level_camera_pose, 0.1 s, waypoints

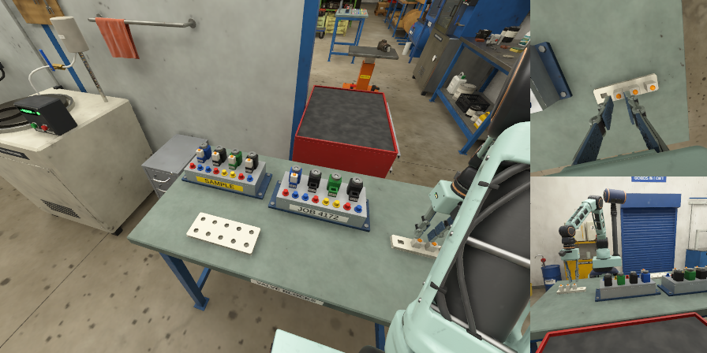R 474 555 338, 0 100 0, 96 0 -29, 27. Base. Head 17 44. Camera 641, 0 69 72, 100 0 0
R619639335500600500596500471027 B500500500 E500500

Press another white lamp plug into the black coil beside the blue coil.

R618639335501600500596499471027 E501499
